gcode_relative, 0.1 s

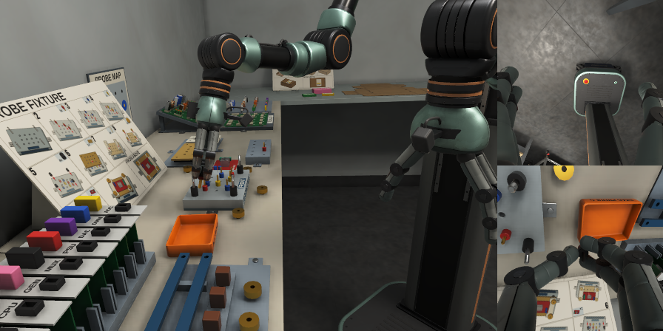R 637 -198 106, 34 9 -94, 50 83 26, 0, tips 0 -10 144, 12 8 146, -12 6 145. L 484 183 114, 0 0 -100, 0 -100 0, 126, tips 0 75 145, 12 -74 147, -12 -74 147. Base. Camera 941 367 348, -56 -75 -35, -79 61 -5

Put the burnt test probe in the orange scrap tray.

T1 G91 G1 X12.2 Y13.0 Z-2.7 A4.9 B-0.9 C-9.4 S0.0
